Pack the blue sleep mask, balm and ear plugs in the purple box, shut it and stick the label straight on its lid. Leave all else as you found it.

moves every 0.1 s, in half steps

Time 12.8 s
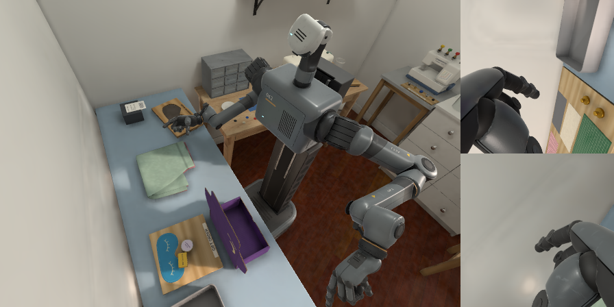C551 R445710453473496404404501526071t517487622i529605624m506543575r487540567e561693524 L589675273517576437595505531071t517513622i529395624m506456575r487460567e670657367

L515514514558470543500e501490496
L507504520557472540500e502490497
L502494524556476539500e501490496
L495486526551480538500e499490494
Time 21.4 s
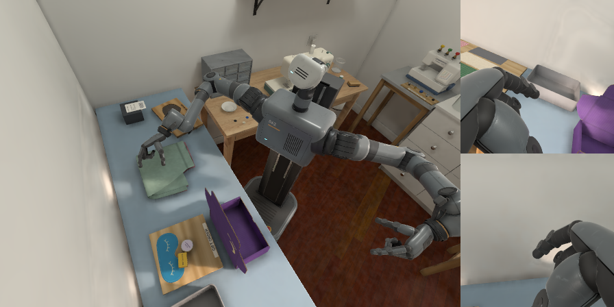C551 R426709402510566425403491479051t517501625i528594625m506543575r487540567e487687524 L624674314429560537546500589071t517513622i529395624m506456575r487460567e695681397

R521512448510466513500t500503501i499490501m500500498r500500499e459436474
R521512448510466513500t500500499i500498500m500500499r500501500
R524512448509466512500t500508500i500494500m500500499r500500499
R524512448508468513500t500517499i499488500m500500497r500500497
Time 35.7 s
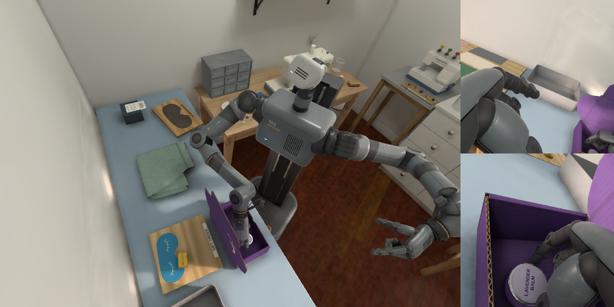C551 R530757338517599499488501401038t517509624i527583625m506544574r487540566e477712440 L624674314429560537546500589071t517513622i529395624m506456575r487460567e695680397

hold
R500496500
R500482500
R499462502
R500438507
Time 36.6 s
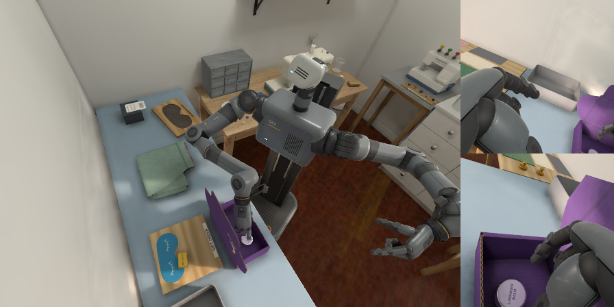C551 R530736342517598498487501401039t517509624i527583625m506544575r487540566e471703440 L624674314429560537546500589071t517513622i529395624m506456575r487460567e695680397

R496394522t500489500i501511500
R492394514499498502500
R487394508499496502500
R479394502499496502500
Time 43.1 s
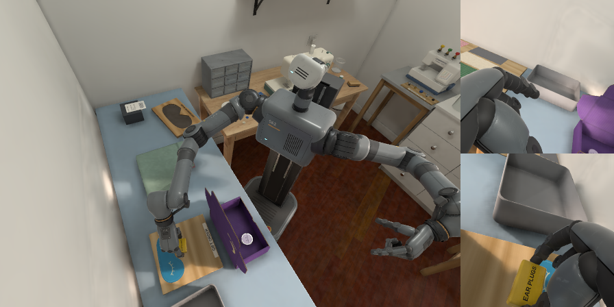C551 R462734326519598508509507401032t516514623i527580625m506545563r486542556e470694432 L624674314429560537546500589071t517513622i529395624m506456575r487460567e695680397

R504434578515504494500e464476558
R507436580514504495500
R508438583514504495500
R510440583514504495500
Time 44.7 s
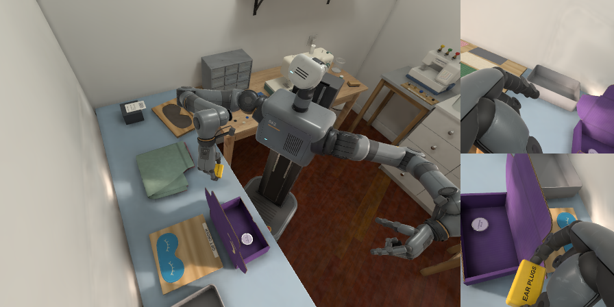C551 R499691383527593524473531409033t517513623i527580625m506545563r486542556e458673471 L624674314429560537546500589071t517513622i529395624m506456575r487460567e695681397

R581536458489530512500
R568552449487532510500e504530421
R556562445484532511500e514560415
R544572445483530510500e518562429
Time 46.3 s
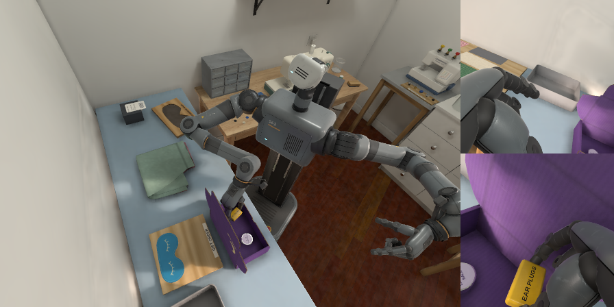C551 R516732357512599488426501432033t517513623i527579625m506545563r486542556e466696445 L624674314429560537546500589071t517513622i529395624m506456575r487460567e695680397

R499558474
R499566482e510520497
R499568492e508518503
R498560499
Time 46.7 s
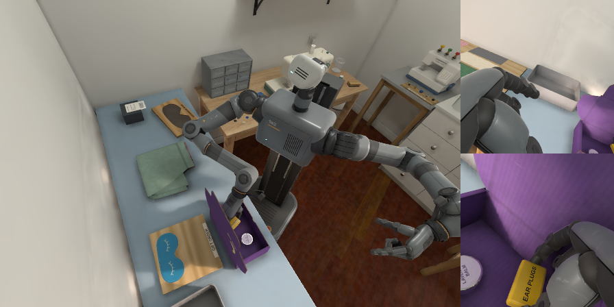C551 R516746353512599488427501432033t516513623i527580625m506545563r486542556e468701444 L624674314429560537546500589071t517513622i529395624m506456575r487460567e695680397

R500552500
R500542500
R500530500t503512499i499489499
R500514500t501504500i500496500
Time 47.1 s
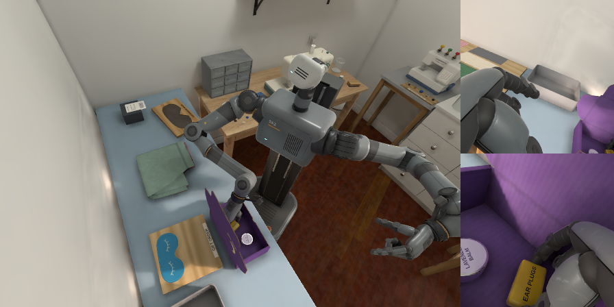C551 R516756353512599488427501432033t516513623i527580625m506545563r486542556e470705446 L624674314429560537546500589071t517513622i529395624m506456575r487460567e695680397

Rt500499500i500501500
Rt500498500i500501500
R500502500t500498500i500501500
Rt500498500i500502500
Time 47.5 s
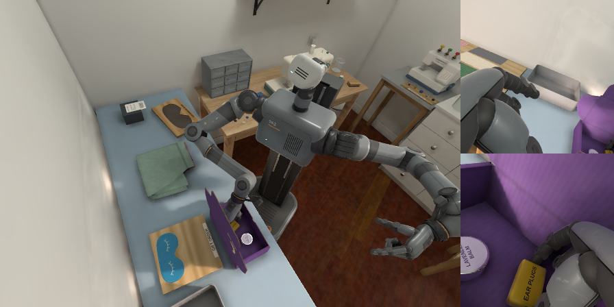C551 R516756353512599488427501432036t516511623i527582625m506545563r486542556e470705446 L624674314429560537546500589071t517513622i529395624m506456575r487460567e695680397

Rt500494500i500505500m500499502r500499502
Rm500499505r500499505
Rt501496500m500500506r500500506
Rm500500506r500499505
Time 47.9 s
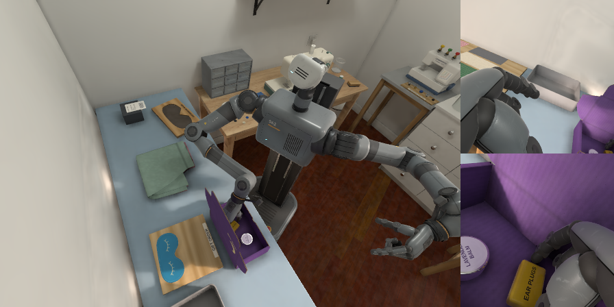C551 R516756353512599488427501432043t516506623i527586625m506544568r487541560e470705446 L624674314429560537546500589071t517513622i529395624m506456575r487460567e695680397

Rm500500506r500499505
Rm500499505r500499504
hold
Rm500500502r500500502
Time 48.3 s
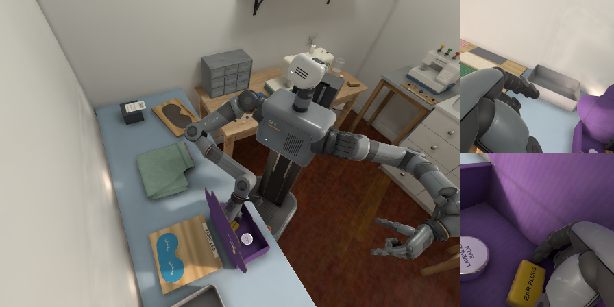C551 R516756353512599488427501432043t517505623i527587625m506544574r487541566e470705446 L624674314429560537546500589071t517513622i529395624m506456575r487460567e695680397

hold
R500498500
R500484500
R500464503
R500440507e488474496
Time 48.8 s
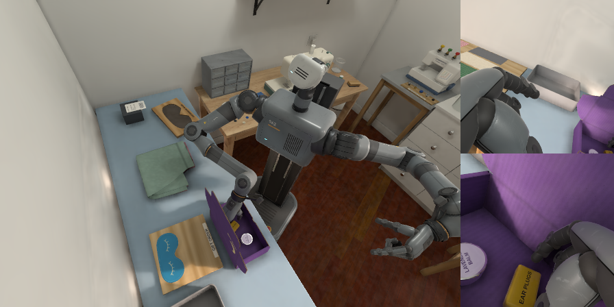C551 R516753353512598488426501432043t517505623i527587625m506544575r487540567e469704446 L624674314429560537546500589071t517513622i529395624m506456575r487460567e695680397

R500422513e485466496
R500412523e483466502
R503406530t500502500i500498500e484468505
R507404528503492500500t500504500i499496500e484462501
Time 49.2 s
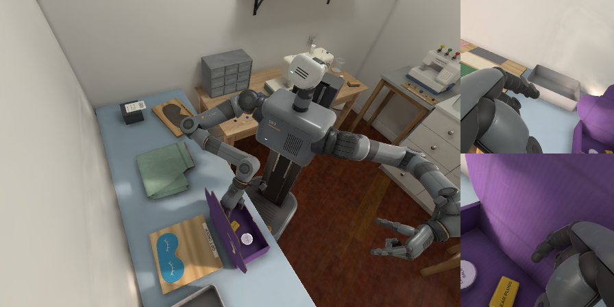C551 R516734358512598487427501432043t517506623i527586625m506544575r487540567e466697446 L624674314429560537546500589071t517513622i529395624m506456575r487460567e695680397

R512402517503484502500e486456492
R511400508503478502500t500504500i500495500e488452489
R506400505503476502500t500503500e488452493
R496400502503474502500t500503500e488452499
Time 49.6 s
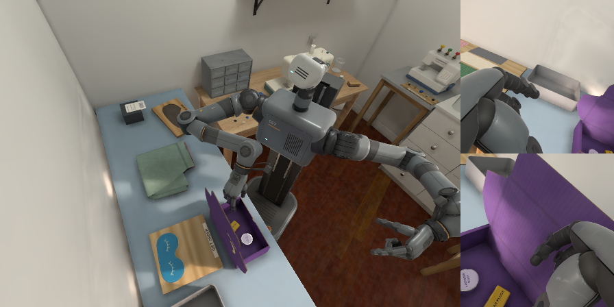C551 R518712360513599491438501422036t517510623i527581625m506544575r487540567e463687445 L624674314429560537546500589071t517513622i529395624m506456575r487460567e695680397

R486400499502472504500t500501500i500497500e489450504
R472404497502470504500t500506500i499493499m500500498r500500498
R462408494504468505500t500499500i500499500m500500501r500499500
R448418489502468507500t500501500i500502500m500500501r500500501
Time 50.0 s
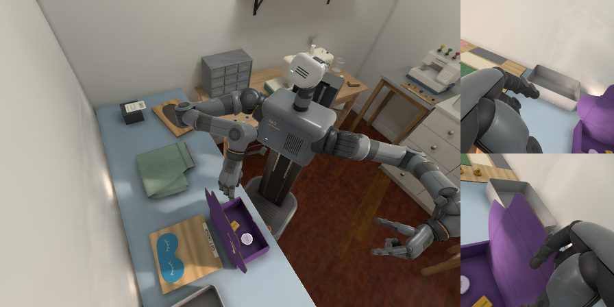C551 R511688359510599496460501408031t517513623i526577625m506544574r487540566e461676447 L624674314429560537546500589071t517513622i529395624m506456575r487460567e695680398

R435430484501466506500t500499500m500500501r500500501
R420456477501466508500
R413480472500468510500
R410506467500470510500
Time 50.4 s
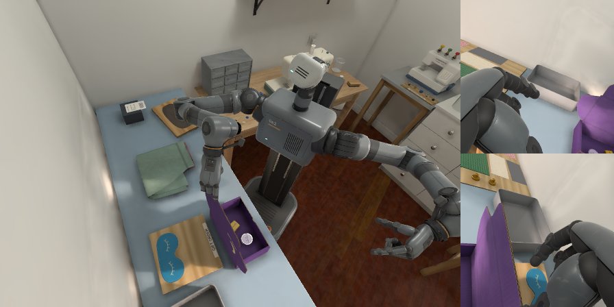C551 R493680354505600498484499401033t517513623i527580625m506544575r487540567e459673452 L624674314429560537546500589071t517513622i529395624m506456575r487460567e695680398

R414530465498474509500
R419548464497478510500
R426558465497480510500
R434564465497484510500
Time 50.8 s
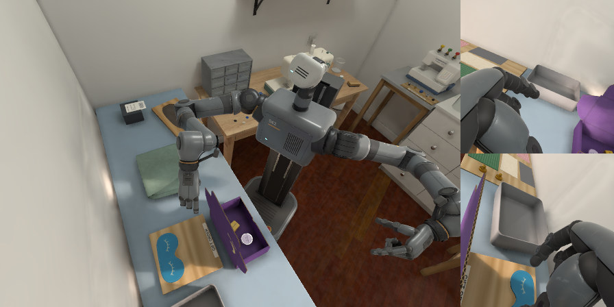C551 R475691346499600498501498400033t517513623i527580625m506544575r487540567e459677453 L624674314429560537546500589071t517513622i529395624m506456575r487460567e695680398

R436570465497486510500
R438572466497488510500
R441574466498488509500
R444574465498490509500
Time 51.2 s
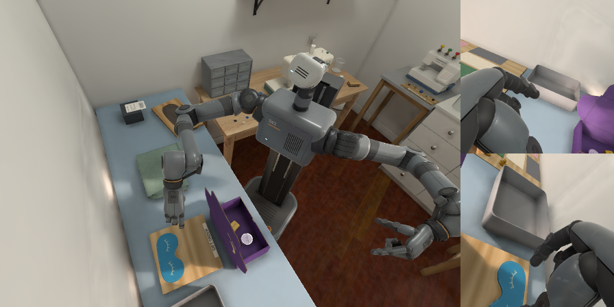C551 R461707339492600496511497401033t517513623i527580625m506544575r487540567e461683451 L624674314429560537546500589071t517513622i529395624m506456575r487460567e695680398

R445576464498490509500
R445576464498490509500
R446572465498490509500
R456558469498492509500
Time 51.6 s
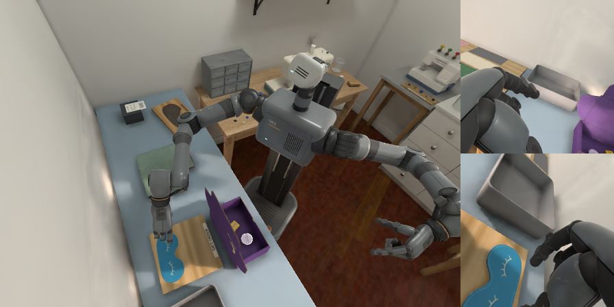C551 R449723331487599495519497402033t517513623i527580625m506544575r487540567e463688444 L624674314429560537546500589071t517513622i529395624m506456575r487460567e695680398

R467542478500496507500
R484522488499498504500
hold
hold
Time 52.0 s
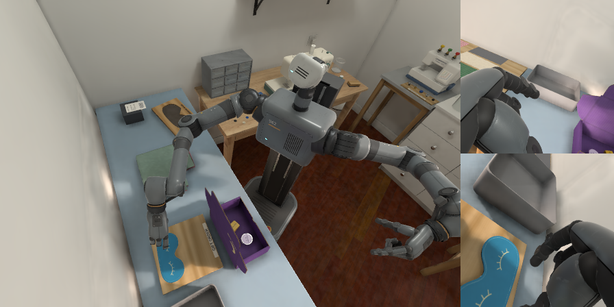C551 R446728329484599494520497402033t517513623i527580625m506544575r487540567e465689441 L624674314429560537546500589071t517513622i529395624m506456575r487460567e695680398

R499498502
R498502499
R505514486500502500500
R512528471500504500500
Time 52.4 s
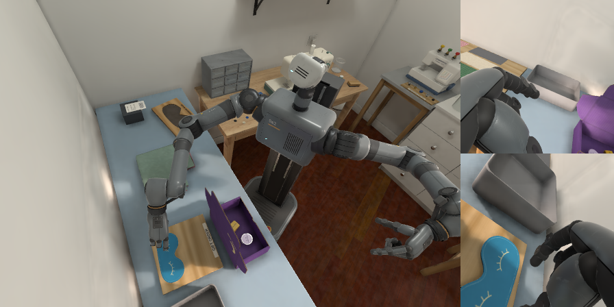C551 R446729328484599494520497402033t517513623i527580625m506544575r487540567e466690440 L624674314429560537546500589071t517513622i529395624m506456575r487460567e695680398

R513546460500504500500
R511562456499504502500
R503568470499504502500
R495564486
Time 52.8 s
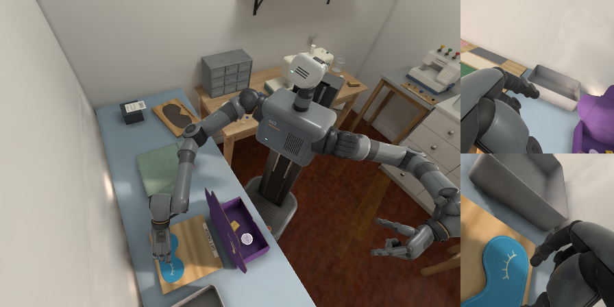C551 R448743319484599495516498401033t517513623i527580625m506544575r487540567e471694432 L624674314429560537546500589071t517513622i529395624m506456575r487460567e695680398

R492552497
R496540499
R496534499
R496530499
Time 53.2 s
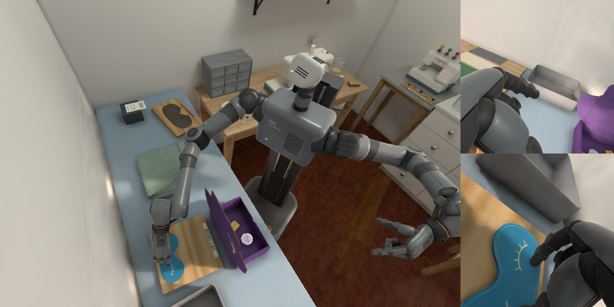C551 R447751319483598495516497401033t517513623i527580625m506544575r487540567e473697430 L624674314429560537546500589071t517513622i529395624m506456575r487460567e695680398

R498516499
R500504500
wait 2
R500502500
R500504500
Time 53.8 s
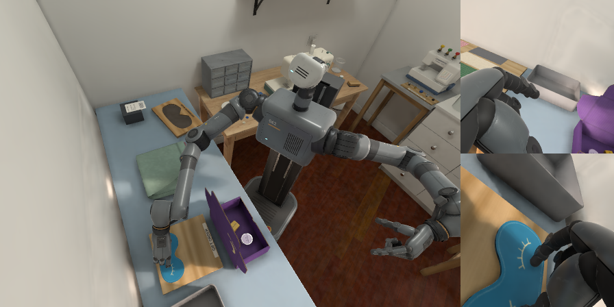C551 R446754319483598494516497401033t517513623i527580625m506544575r487540567e474698429 L624674314429560537546500589071t517513622i529395624m506456575r487460567e695680398

R500506500
R499506502
R500506500
R500506500
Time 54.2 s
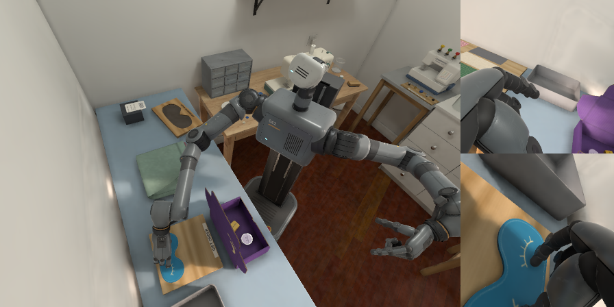C551 R446755319483598494516497401033t517513623i527580625m506544575r487540567e474698429 L624674314429560537546500589071t517513622i529395624m506456575r487460567e695680398

R500506500
R500508500
R500500500
Ri500501500
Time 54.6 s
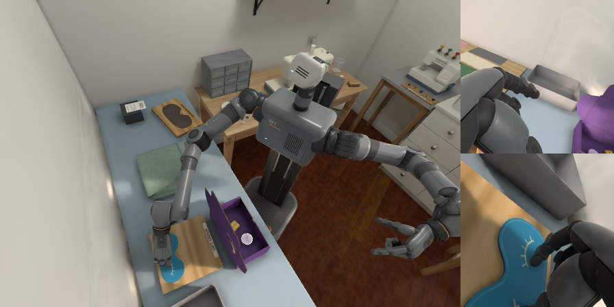C551 R446755319483598494516497401033t517513623i527579625m506544575r487540567e475698429 L625674314429560537546500589071t517513622i529395624m506456575r487460567e695680398

hold
hold
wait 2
Rt500502500i500498500
Rt500505500i499495500
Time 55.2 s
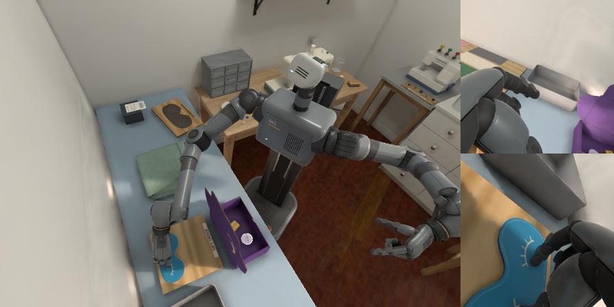C551 R446755319483598494516497401032t517513623i527580625m506544575r487540567e475698429 L624674314429560537546500589071t517513622i529395624m506456575r487460567e695680398

hold
Rt500505500i499495500
Rt500504500i499495500
Rt500504500i499495500
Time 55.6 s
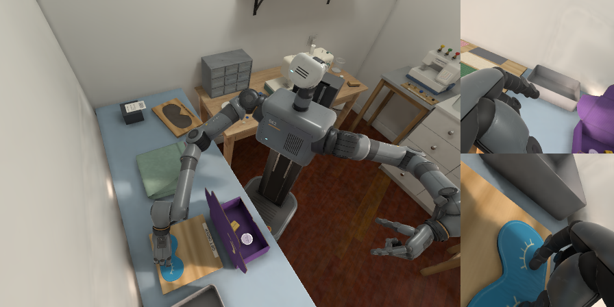C551 R446755319483598494516497401024t517518624i526574625m506544575r487540567e475698429 L624674314429560537546500589071t517513622i529395624m506456575r487460567e695680398

Rt500504500i499495500
Rt500504500i499495500
Rt500504500i499495500
Rt500504500i499495500
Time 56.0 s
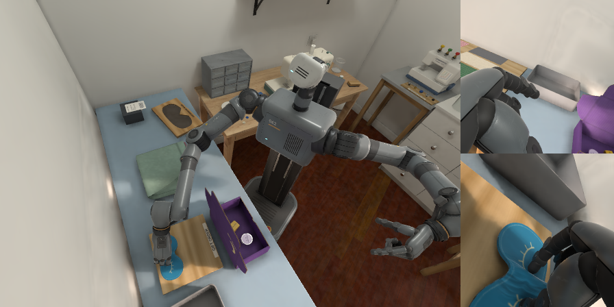C551 R446755319483598494516497401017t516522624i525568625m506544575r487540567e475698429 L624674314429560537546500589071t517513622i529395624m506456575r487460567e695680398

Rt500504500i499494500
Rt500504500i499494500
Rt500505500i499494500
Rt500505500i499494500
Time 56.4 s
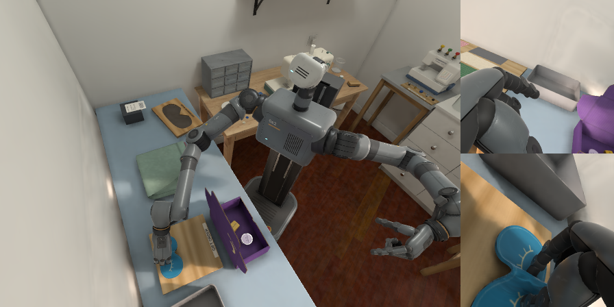C551 R446755319483598494516497401011t516526624i525562625m506544575r487540567e475698429 L624674314429560537546500589071t517513622i529395624m506456575r487460567e695680398

Rt500505500i499494500
Rt500505500i499493500
Rt500505500i499493500
Rt500505500i499493499
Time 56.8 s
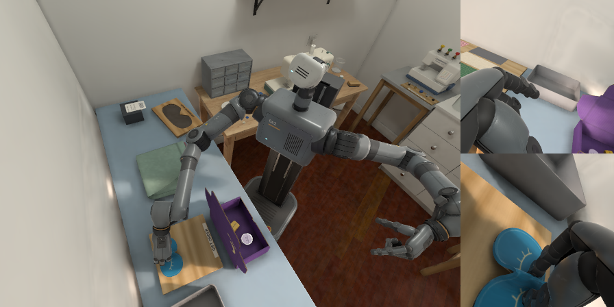C551 R446755319483598494516497401000t516532624i524555626m506544575r487540567e475698429 L624674314429560537546500589071t517513622i529395624m506456575r487460567e695680398

Rt500505500i499492498
Rt500506500i499493498
Rt501506500
Rt501508499i500498499
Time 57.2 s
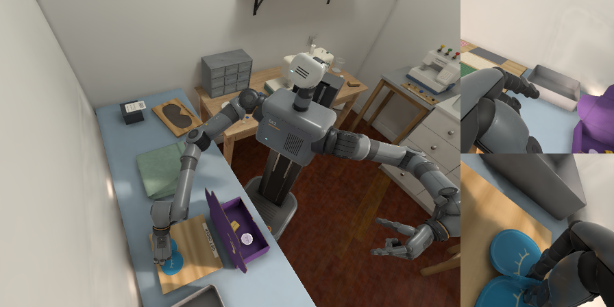C551 R446755319483598494516497401000t516535625i524551625m506544575r487540567e475698429 L624674314429560537546500589071t517513622i529395624m506456575r487460567e695680398

Rt501507498i500494498
Rt501512496i499488495m500500498r500500498
Rt502517494i499484493m500500497r500500497
Ri498483493
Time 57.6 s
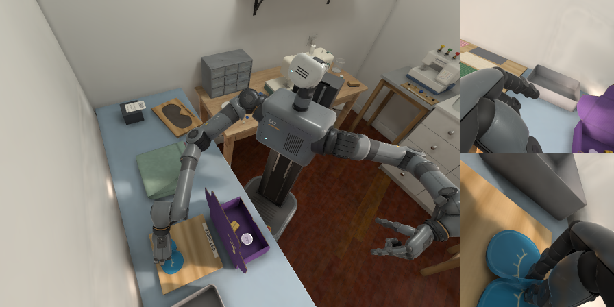C551 R446755319483598494516497401000t516536624i524551625m506544573r487540565e475698429 L624674314429560537546500589071t517513622i529395624m506456575r487460567e695680398

Rm500500497r500500497
Rm500500497r500500497
Rm500500497
Rm500500497r500500497
Rm500500497
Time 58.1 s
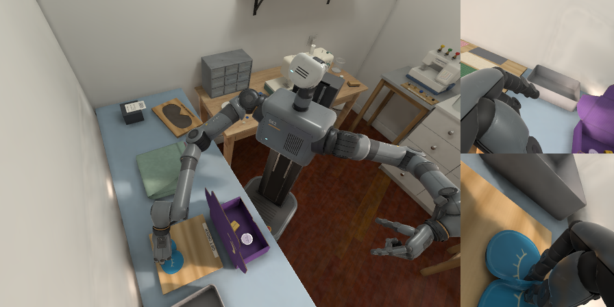C551 R446755319483598494516497401000t515536624i524550625m506544568r487540561e475698429 L624674314429560537546500589071t517513622i529395624m506456575r487460567e695680398

Rm500500497r500500497
Rm500500497r500501497
R500498500m500500497
R500486500
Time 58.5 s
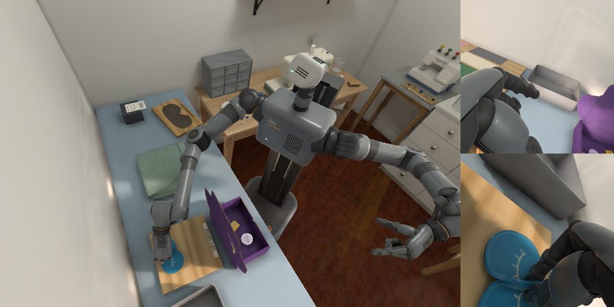C551 R446755319483598495516497401000t515536624i524550625m506544565r487541557e474698429 L624674314429560537546500589071t517513622i529395624m506456575r487460567e695680398

R500468500m500501498r500501499
R499446502
R499430502r500501499
R502420501
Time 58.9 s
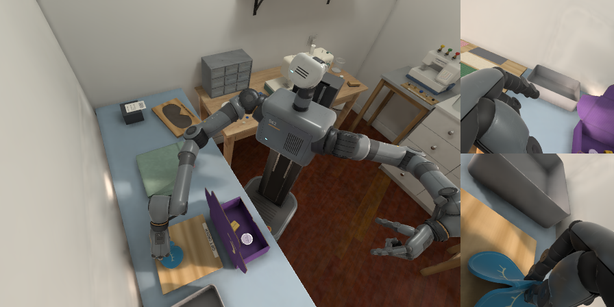C551 R446742319483598494516497401000t515536624i524550625m506545563r486542556e472695430 L624674314429560537546500589071t517513622i529395624m506456575r487460567e695680398

R500412503
R502408507
R505406516501500498500
R517414540
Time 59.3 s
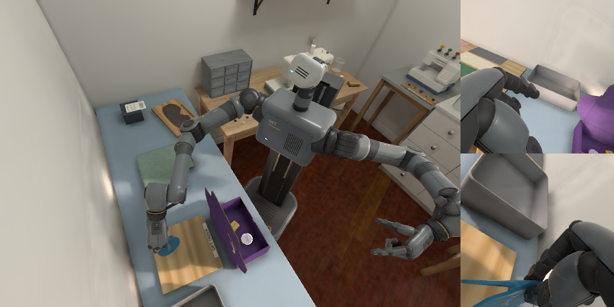C551 R447724321483598494516497401000t515536624i524550625m506545563r486542556e468688433 L624674314429560537546500589071t517513622i529395624m506456575r487460567e695680398

R526426562501500498500e467478560
R530434573504500498500
R533434572
R536434569
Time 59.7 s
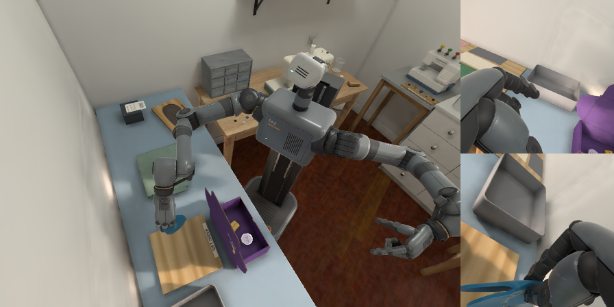C551 R455706337484599495516498401000t515536624i524550625m506545563r486542556e462684446 L624674314429560537546500589071t517513622i529395624m506456575r487460567e695680398

R536434569504500498500
R537432570
R537434570
R540436570503498500500
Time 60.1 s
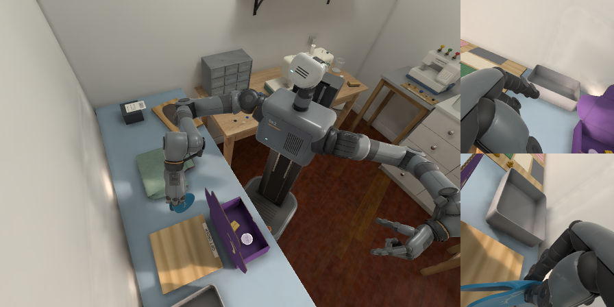C551 R463691352484599497516499401000t515536624i524550625m506545563r486542556e459679458 L624674314429560537546500589071t517513622i529395624m506456575r487460567e695680398

R542438571502498501500
R544440571502498501500
R547442570503498502500e498464546
R554450571502498504500
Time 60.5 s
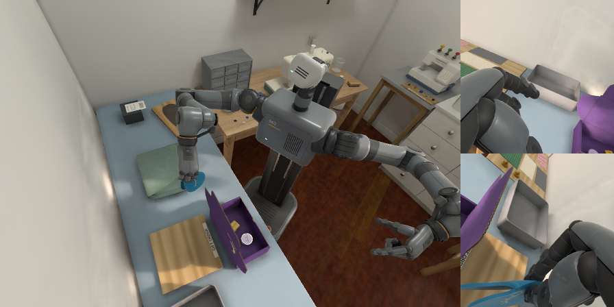C551 R473678368481598497518500402000t515536624i524550625m506545563r486542556e458672469 L624674314429560537546500589071t517513622i529395624m506456575r487460567e695680398

R564458568501496506500
R576478555498494509500
R585502536497494510500
R565514516498496509500
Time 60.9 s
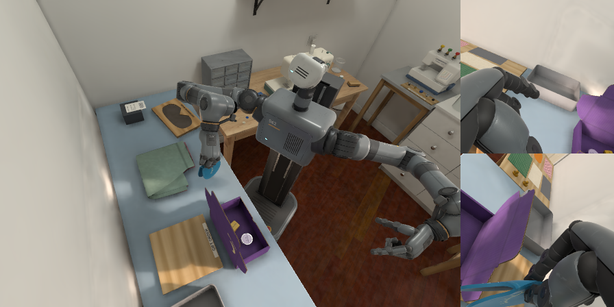C551 R490675378474596494522500402000t515536624i524550625m506545563r486542556e459668476 L624674314429560537546500589071t517513622i529395624m506456575r487460567e695680397

R538516499499498504500
R522516491499498502500
R519516492
R520516493500498503500e498520476
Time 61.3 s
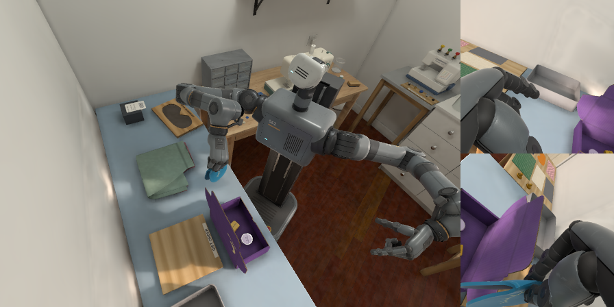C551 R495679376472596494523500403000t515536624i524550625m506545563r486542556e458669473 L624674314429560537546500589071t517513622i529395624m506456575r487460567e695680398

R522516491499496504500e499550454
R522516487499496504500e510604417
R525522484e536650382
R537542470499500504500e550630393
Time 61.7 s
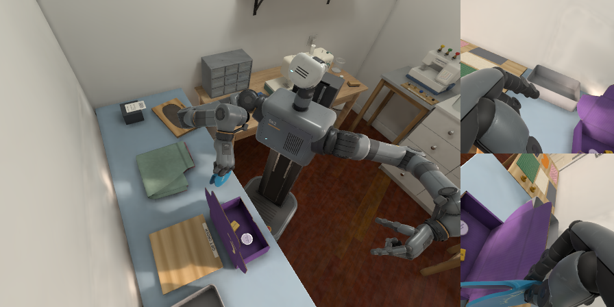C551 R500683373470595492525500403000t515536624i524550625m506545563r486542556e462690456 L624674314429560537546500589071t517513622i529395624m506456575r487460567e695680398

R552560454497498508500e538566433
R558564446497496510500e521522458
R554564441497498508500
R550566437498498506500
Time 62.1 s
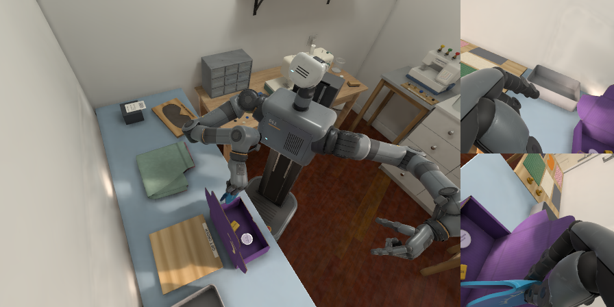C551 R512698361464593490526500404000t515536624i524550625m506545563r486542556e468699443 L624674314429560537546500589071t517513622i529395624m506456575r487460567e695680398

R546566435498496506500
R546566432496496505500
R542562437496498505500
R534550448498498503500
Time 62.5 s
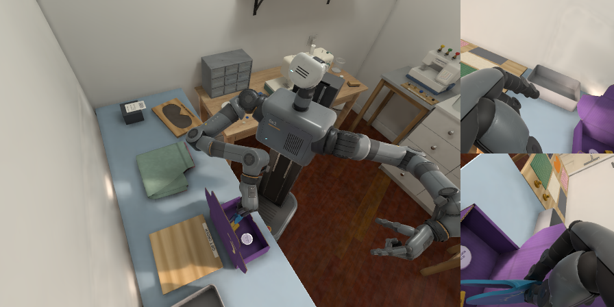C551 R521710348461591489528500404000t515536624i524550625m506545563r486542556e474701434 L624674314429560537546500589071t517513622i529395624m506456575r487460567e695680398

R523536462498498503500
R510518483
hold
hold
